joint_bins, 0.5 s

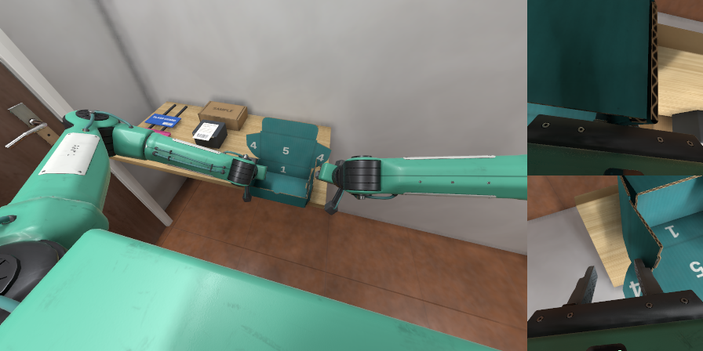R joints 96 37 -111 127 -136 68 -74, 541 -87 114, 58 16 -80, -2 98 19, 56. L joints 80 44 -109 120 24 -70 96, 586 172 28, 69 0 -73, 0 100 0, 9. Torso joints 600. Base. Head 15 51. Camera 126 19 586, 61 16 -78, 26 -97 0

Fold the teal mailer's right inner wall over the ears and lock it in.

130 112 127 118 128 146 129 129 128 128 128 128 127 128 128 0 129 128 128 128 128 128
